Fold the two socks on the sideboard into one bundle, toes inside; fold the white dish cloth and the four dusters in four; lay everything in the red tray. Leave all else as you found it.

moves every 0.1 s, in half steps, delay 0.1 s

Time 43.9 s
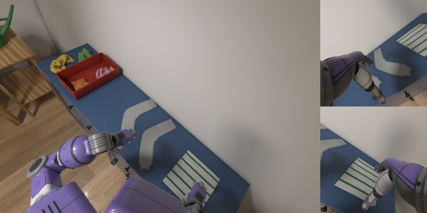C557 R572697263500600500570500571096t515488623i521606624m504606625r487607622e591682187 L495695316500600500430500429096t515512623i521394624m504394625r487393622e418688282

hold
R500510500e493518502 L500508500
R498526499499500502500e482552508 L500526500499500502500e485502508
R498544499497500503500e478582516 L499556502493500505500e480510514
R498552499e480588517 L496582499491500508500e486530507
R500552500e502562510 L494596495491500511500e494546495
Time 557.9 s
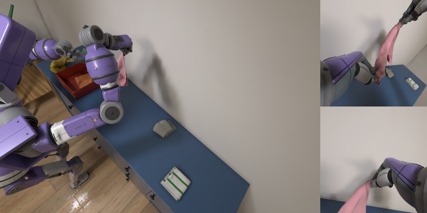C557 R485634414516594531580469552000t514541626i516555626m507545563r490543556e479648336 L445680414550552431419501442000t512461624i520448626m506456565r490458558e332686440

L503502500498498499500t503521500i496476500m500500506r500500507
L503502500i497480500m500500506r500501505
L502502501t500507500i499492500m500501504
L502502501i499499500
L500502500497498500500i500501500
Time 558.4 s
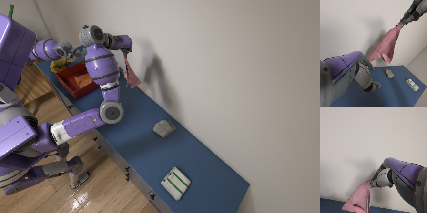C557 R485634414516594531580469552000t514541626i516555626m507545563r490543556e479648336 L446680414551551431419501441026t515481624i515425626m506457574r490460566e332686439

L500502500
L502502501
L503502500498498499500
L503502500
L499502502498498499500
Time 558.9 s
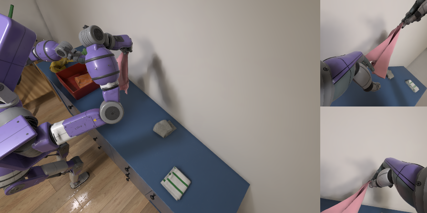C557 R485634414516594531580469552000t514541626i516555626m507545563r490543556e479648336 L446681414552550431420500440025t515481624i515426625m506457574r490460566e332687439

L489502509497496497500
L480504517494496495500
L473504522492494493500
L473502522492494493500
L473504522494494495500
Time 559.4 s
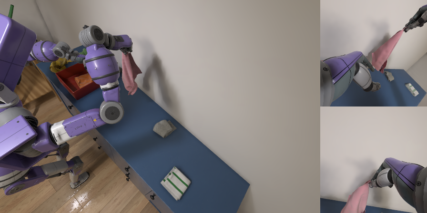C557 R485634414516594531580469552000t514541626i516555626m507545563r490543556e479648336 L441681418558544431423500436025t515481624i515426625m506457574r490460566e324688438

L475504520494494495500
L473504522492494493500
L473502522492494493500
L475504520492494493500
L475504520492494493500e463488491
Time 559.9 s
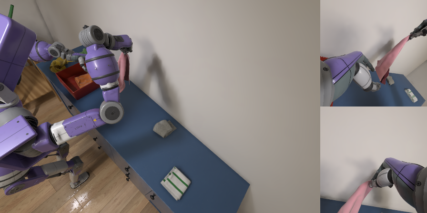C557 R485634414516594531580469552000t514541626i516555626m507545563r490543556e479648336 L435682423563537432427500432025t515481624i515426625m506457574r490460566e316688436

L475504520492494493500
L476504519494494495500
L484502512
hold
hold
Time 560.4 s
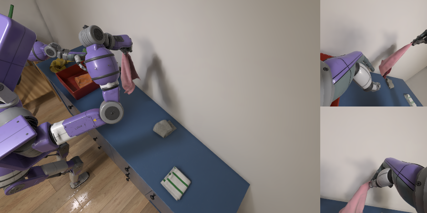C557 R485633414516594531580469552000t514541626i516555626m507545563r490543556e479648336 L430682428568531433430500429025t515481624i515426625m506457574r490460566e307685433

hold
hold
hold
hold
hold
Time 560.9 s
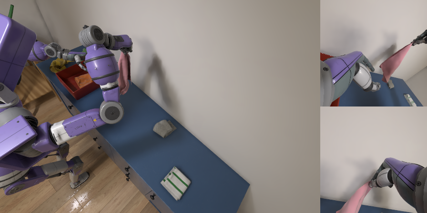C557 R485634414516594531580469552000t514541626i516555626m507545563r490543556e479648336 L430683428568531433430500429025t515481624i515426625m506457574r490460566e307685433

hold
hold
hold
hold
hold
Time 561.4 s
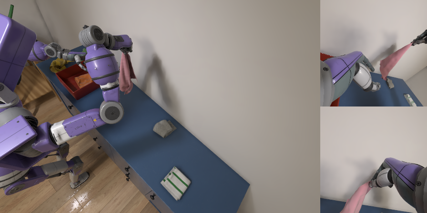C557 R485634414516594531580469552000t514541626i516555626m507545563r490543556e479648336 L430683428568531433430500429025t515481624i515426625m506457574r490460566e307685433

hold
hold
hold
hold
hold
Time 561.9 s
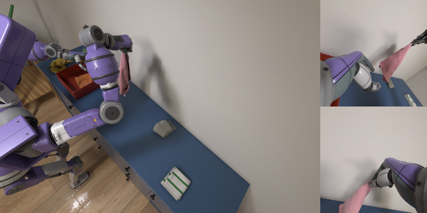C557 R485634414516594531580469552000t514541626i516555626m507545563r490543556e479648336 L430683428568531433430500429025t515481624i515426625m506457574r490460566e307685433

hold
hold
hold
hold
hold
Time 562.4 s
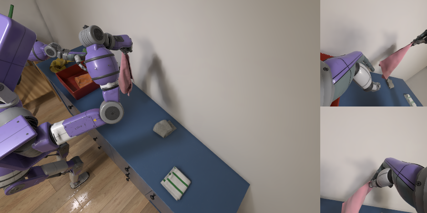C557 R485634414516594531580469552000t514541626i516555626m507545563r490543556e479648336 L430683428568531433430500429025t515481624i515426625m506457574r490460566e307685433

hold
hold
hold
hold
R498500499500492500500 L507500498t500497500i500503500
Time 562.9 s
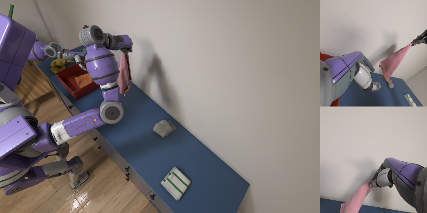C557 R485634414516594531580469552000t514541626i516555626m507545563r490543556e479648336 L430683428568531433430500429025t515481624i515426625m506457574r490460566e307685433

R498500496500482500500 L511502496t500496499i500504499
R500500494500480500500 L512502495500498500500t501489498i501511498m500499498r500500498
R500500494500480500500 L512500495t500498500i500502500m500499500r501500500
R500500494500480500500 L511500496t501493499i501507499m500500499r500500499
R501500496502480501500 L511502496500498500500t499504501i499496501m500500501r500500501
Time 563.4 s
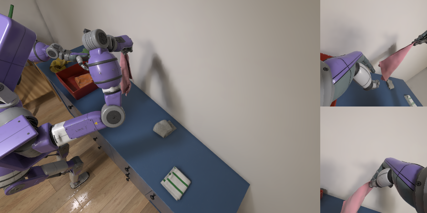C557 R484633413511594533569469565000t514541626i516555626m507545563r490543556e481651332 L433683427568531434430500428015t515474624i516432625m506456573r490460565e310687434

R501500496502480501500 L512502495m500500501
R500500494500478500500 L512502495i499495501r500500501
R498500496500478500500 L511502496500498500500t500502500
R498502496499480502500 L511500496
R498500496500480500500 L511500496500498500500
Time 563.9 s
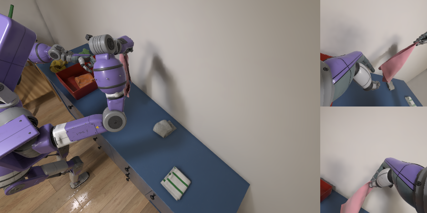C557 R484634412504594535557469576000t514541626i516555626m507545563r490543556e482653330 L436683426569531435432500427020t515477624i515429625m506456574r490460566e313688434

R500500494500480500500 L513502498
R500500494500480500500 L512502495500498500500
R500500497500480500500 L512502495
R500500497502480501500 L511502496500498500500
R498500496502478501500 L511500496
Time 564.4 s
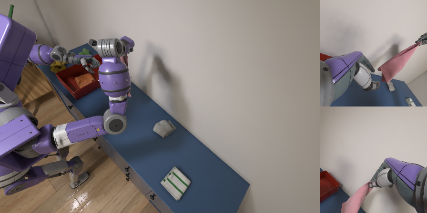C557 R483634411497594535539469587000t514541626i516555626m507545563r490543556e483655328 L439684425570531436433500426020t515477624i515429625m506456574r490460566e317691434

R498500496500480500500 L512500495501498498500
R498498496500480500500 L512502495
R498500496500480500500 L511502496500498500500
R500500497499478502500 L511502496
R500500497499478502500 L512502495
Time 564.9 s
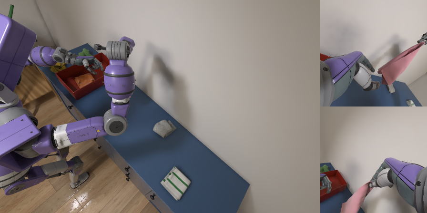C557 R483634410491594534524469592000t514541626i516555626m507545563r490543556e483656327 L442684424571531437434500425020t515477624i515429625m506456574r490460566e320693434

R498500496500480500500 L514502496500498500500
R498502496500480500500 L511502496
R498500496500480500500 L511502496500498500500
R498500496500480500500 L512502495
R500500497500480500500 L512502495500498500500
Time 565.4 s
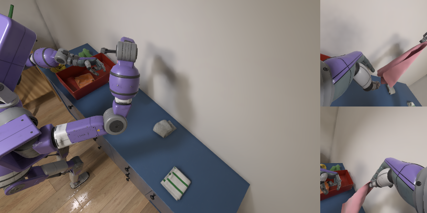C557 R482634408483594531503469595000t514541626i516555626m507545563r490543556e483656329 L446685422572531438435500424020t515477624i515429625m506456574r490460566e324696434

R500500497500480500500 L511500496
R498500496500480500500 L511500496500498500500
R498500496500480500500 L511502496
R498500496500482500500 L511502496
R500498497500488500500
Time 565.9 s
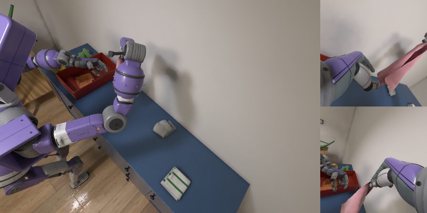C557 R482634407478594528487469594000t514541626i516555626m507545563r490543556e482655330 L449685421573531439436500423020t515477624i515429625m506456574r490460566e327698433

L503500500
hold
hold
hold
hold
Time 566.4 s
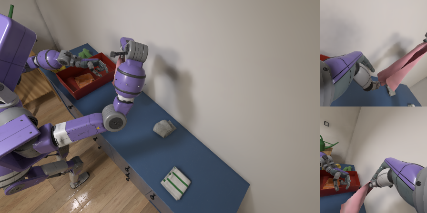C557 R482633407477594527484469594000t514541626i516555626m507545563r490543556e482654331 L450685421573531439436500423020t515477624i515429625m506456574r490460566e328698433

hold
hold
hold
hold
hold
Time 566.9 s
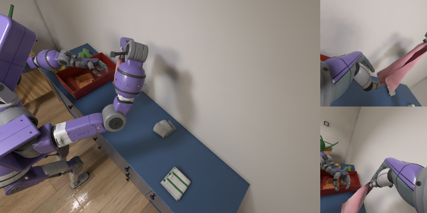C557 R482633407477594527484469594000t514541626i516555626m507545563r490543556e482654331 L450685421573531439436500423020t515477624i515429625m506456574r490460566e328698433

hold
L508500494t500498500i500503500
L516498488t500496500i500505500
L519498484i500505500
L519498487t500496501i500505500
L519498487i500503500
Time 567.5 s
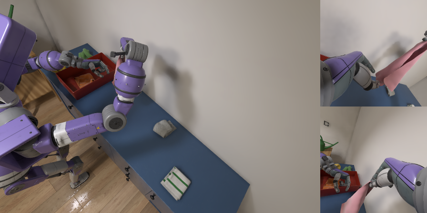C557 R482633407477594527484469594000t514541626i516555626m507545563r490543556e482654331 L453685419573531439436500423014t515474624i515434626m506456574r490460566e333700433

L519498487t500499500i500503500e521504500
L517498486t500498500i500501500e521504500
L517498486e521506497
L519500487i500499500e524508494
L519500487e524508494
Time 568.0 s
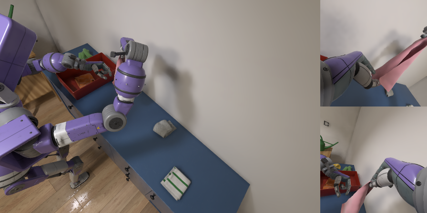C557 R482633407477594527484469594000t514541626i516555626m507545563r490543556e482654331 L458684415573531439436500423010t515471625i515436626m506456574r490460566e339702432

R500502500 L516500488e520508496
L512502489e515506495
L512504489e512506495
L511504491
L511504491
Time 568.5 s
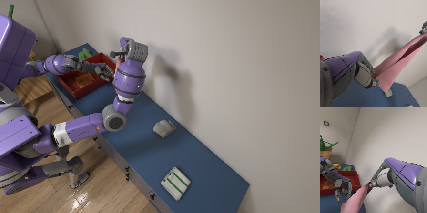C557 R482633407477594527484469594000t514541626i516555626m507545563r490543556e482655331 L462685412573531439436501423010t515471625i515436626m506456574r490460566e343703431

L514504491
L514504491
L512504489
L512504489
L511504491
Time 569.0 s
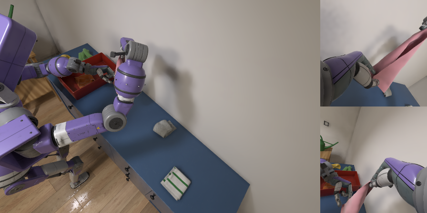C557 R482634407477594527484469594000t514541626i516555626m507545563r490543556e482655331 L465686410573531439436500423010t515471625i515436626m506456574r490460566e347705429

hold
hold
L500500500
hold
hold
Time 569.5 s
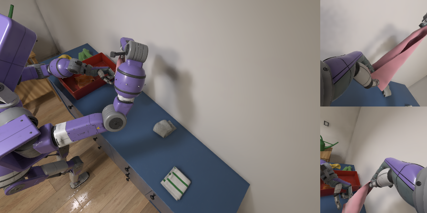C557 R482634407477594527484469594000t514541626i516555626m507545563r490543556e482655331 L466686408573531439436500423010t515471625i515436626m506456574r490460566e348706429

hold
hold
hold
hold
hold
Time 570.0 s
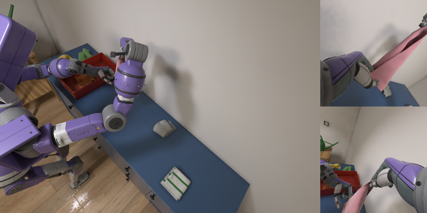C557 R482634407477594527484469594000t514541626i516555626m507545563r490543556e482655331 L466686408573531439436500423010t515471625i515436626m506456574r490460566e348706429

hold
hold
hold
hold
hold
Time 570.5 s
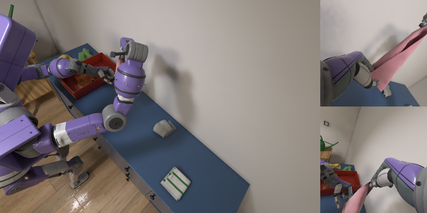C557 R482634407477594527484469594000t514541626i516555626m507545563r490543556e482655331 L466686408573531439436500423010t515471625i515436626m506456574r490460566e348706429

hold
hold
hold
hold
hold
hold
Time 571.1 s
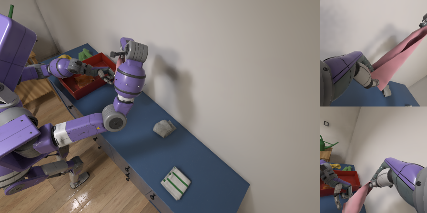C557 R482634407477594527484469594000t514541626i516555626m507545563r490543556e482655331 L466686408573531439436500423010t515471625i515436626m506456574r490460566e348706429

hold
L501500498
L503502500
L504502498
hold
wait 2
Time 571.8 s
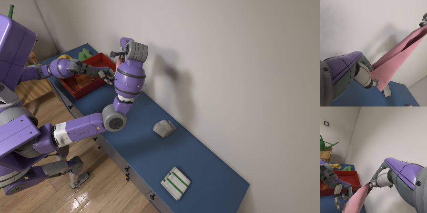C557 R482634407477594527484469594000t514541626i516555626m507545563r490543556e482655331 L467687408573531439436500423010t515471625i515436626m506456574r490460566e349706428

Lt500498500i500501500
Lt500494500i500506500
hold
Lt500494500i501506500
Lt500494500i501506500
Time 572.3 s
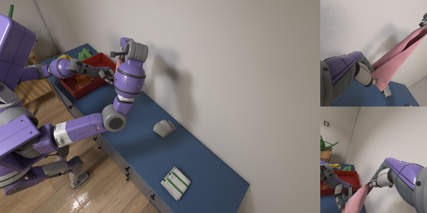C557 R482634407477594527484469594000t514541626i516555626m507545563r490543556e482655331 L467686408573531439436500423002t515466625i516441626m506456574r490460566e349706428

Lt500494500i501506500
Lt500494500i501506500
Lt500493500i501506499
Lt500493499i501507498
Lt500493499i501506499
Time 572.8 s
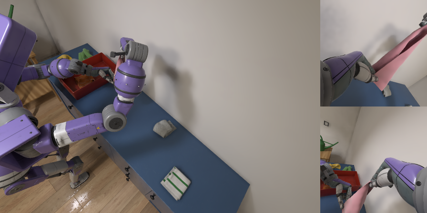C557 R482634407477594527484469594000t514541626i516555626m507545563r490543556e482655331 L467686408573531439436500423000t515460626i517445626m506456574r490460566e349706428

Lt501488496i502513496m500500499r500500499
Lt502480492i503521492m500500497r500500497
Lt502472489i504527488
R502504494498504499500 L495498503503500505500m500500497r500500497
R504510483497512500500 L485496511509500511500m500500497r500500497
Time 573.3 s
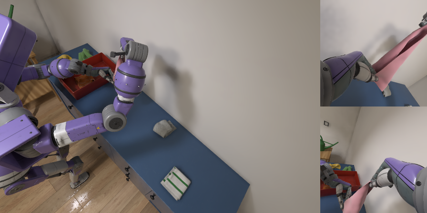C557 R482634407478594527484469594000t514541626i516555626m507545563r490543556e482655331 L467686408573531439436500423000t516460626i517448626m506456571r490460563e349706428

R507516477494518500500 L480494514514502515500m500500497
R508516475494520500500e512514465 L478494513514504517500m500500497r500500497
R508516475496520499500 L477492514514504517500m500500497r500499497
R507516477496520499500 L475490513512504516500m500500497
R506518478494518500500 L478488510514504515500m500500497r500499498
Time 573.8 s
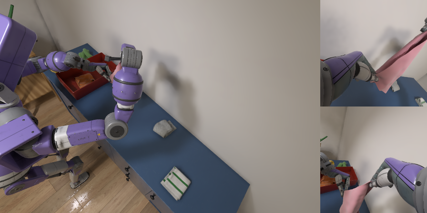C557 R484638401483595527500473596000t514541626i516555626m507545563r490543556e485658324 L461685412566548443434500425000t515461626i517448626m506456567r490459559e347698434

R506520478496518499500 L482484508515504516500m500500497r500499498
R505520476496516499500 L485484505517504517500m500499498
R505520476496516499500 L485482505517504517500m500499498r500499499
R506520478496516499500 L485482505517504517500r500499499e510454516
R506520478496516499500 L486484507516502519500
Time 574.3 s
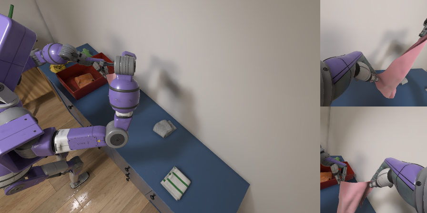C557 R485643395488596525516477596000t514541626i516555626m507545563r490543556e486662316 L456682414555566449432501427000t515461626i517448626m506455563r490458556e347688439

R506520478496516499500 L485484508514502517500
R506520478496516499500 L485482505515504516500
R504520480496516499500 L486482504518504516500
R500522482496516499500 L489480501518504516500
R500524484496514499500 L490482499518502516500
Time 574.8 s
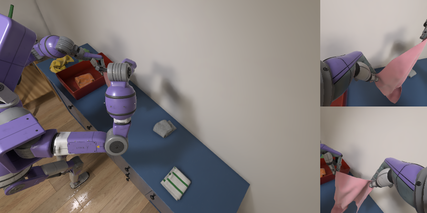C557 R487649389493597523531480593000t514541626i516555626m507545563r490543556e487665309 L451678416543581459430501429000t515461626i517448626m507455563r490457556e350677442

R500524484494512500500 L491482498519502514500
R502524483493514499500 L491480498518504513500
R502524483493514499500 L492480501518504513500
R499522483494514500500 L490482499519502514500
R502524483494514500500 L490482499519502514500
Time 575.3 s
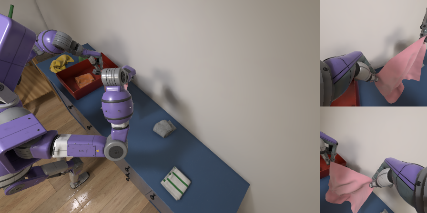C557 R487656384496598519543485589000t514541626i516555626m507545563r490543556e487667304 L448673416531591473427504431000t515461626i517448626m507455563r490457556e355668442

R499524486494512500500 L493482499518502513500
R498522490494510500500 L497484497518502513500
R498522493494510500500 L498484496518502510500
R498522493496510502500 L498484496518502510500
R497522492496510502500 L498484496516502512500
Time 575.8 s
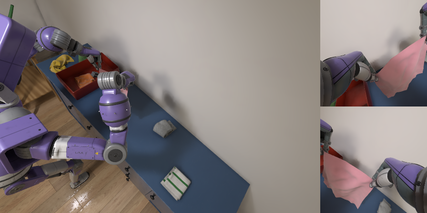C557 R487662381497599514552489585000t514541626i516555626m507545563r490543556e487669301 L446669416520597489426507434000t515460626i517448626m507455563r490457556e361660442

R497522492494510500500 L498484496516502512500
R497518495 L498488496512502508500
L498494499506500502500
hold
hold
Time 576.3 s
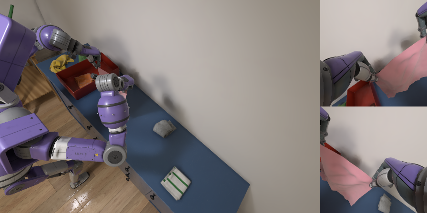C557 R486666379498599512557492582000t514541626i516554626m507545563r490543556e487671299 L445666416513599499424509435000t515460626i517448626m507455563r490457556e365654440

hold
hold
hold
hold
hold
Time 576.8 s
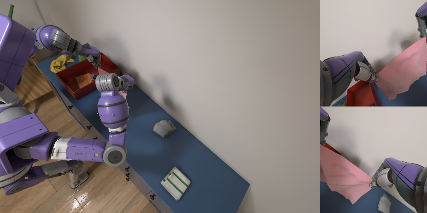C557 R486666379498599512557492582000t514541626i516554626m507545563r490543556e487671299 L445666416513599499424509435000t515460626i517448626m507455563r490457556e365654440

hold
hold
hold
hold
hold
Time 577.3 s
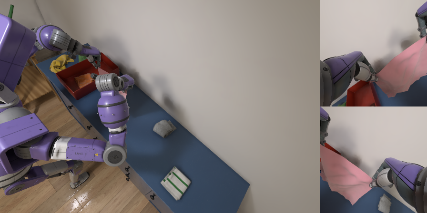C557 R486666379498599512557492582000t514541626i516554626m507545563r490543556e487671299 L445666416513599499424509435000t515460626i517448626m507455563r490457556e365654440

hold
hold
hold
hold
R498508496498502499500 L497510497502500501500
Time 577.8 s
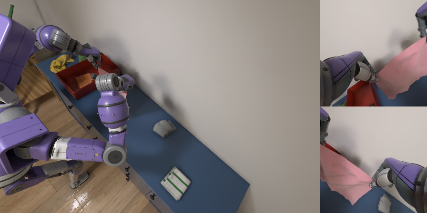C557 R486666379498599512557492582000t514541626i516554626m507545563r490543556e487671299 L445666416513599499424509435000t515460626i517448626m507455563r490457556e365654440

R497516492497502497500 L493518496502500504500
R495520490497500497500 L490522496503502505500
R494520492497500497500 L490522496e493502502
R492518491497500497500 L490522496503500503500
R492518491497500497500 L490520496503500503500
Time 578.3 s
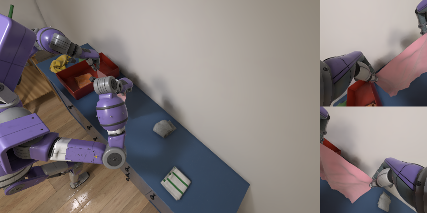C557 R485671377500600509557492582000t514541626i516554626m507545563r490543556e486673296 L443671415510599501424509436000t515460626i517448626m507455563r490457556e364655441

R495520490497500497500 L491522495503500505500
R495520490495500496500 L491522495
R495518490495500496500 L491522495503500503500
R495518493 L491522498503500503500
R497518497498500499500 L497520500502502504500
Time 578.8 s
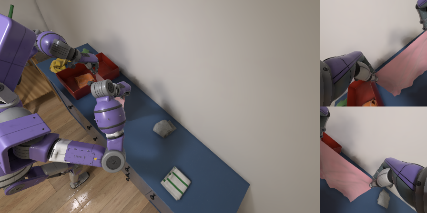C557 R484676375503600506557493582000t514541626i516554626m507545563r490543556e486674294 L441677414507600504423508436000t515460626i517448626m507455563r490457556e363657441

R503518500 L502518504
R506518502 L505518504500500500500
R506518505 L505518504
R505518504 L503518505
R505518504 L503518505
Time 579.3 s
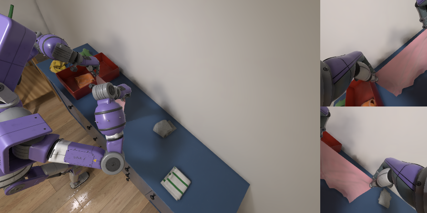C557 R485680375504600506557493582000t514541626i516554626m507545563r490543556e485676292 L441682415506600504423507437000t515460626i517448626m507455563r490457556e363660441

R508518509 L508518509
R512518513 L512518513
R515518513499500502500 L514518515499500502500
R515518513 L512518513
R515518513 L514518515
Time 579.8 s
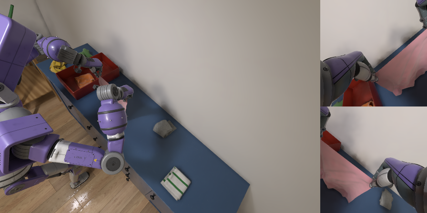C557 R487685378503600505557494582000t514541626i516554626m507545563r490543556e485678292 L444687418505600504423506437000t515460626i517448626m507455563r490457556e362663441

R512518513497502500500 L514518515
R514518515 L514518515
R514518515500500500500 L514518515499500502500
R515518513 L514518515
R514518512 L514518512e501502498
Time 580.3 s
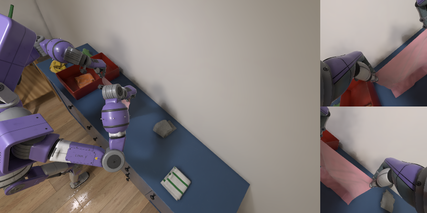C557 R491690382502600504557495582000t514541626i516554626m507545563r490543556e484681295 L448692422504600503423505437000t515460626i517448626m507455563r490457556e363666441

R515518513 L514518512
R514518515 L514516515500500500500
R514518515499500502500 L514518515
R514518515 L514518515
R515518513 L514518515
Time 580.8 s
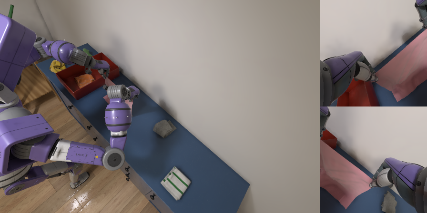C557 R495695386502600503557496582000t514541626i516554626m507545563r490543556e484682297 L451697425504600503423505437000t515460626i517448626m507455563r490457556e364667440

R514518512 L514518515500500500500
R514518515 L514518515499500502500
R514518515498500499500 L514518515
R515518513 L514518515
R515518513500500500500 L514518515
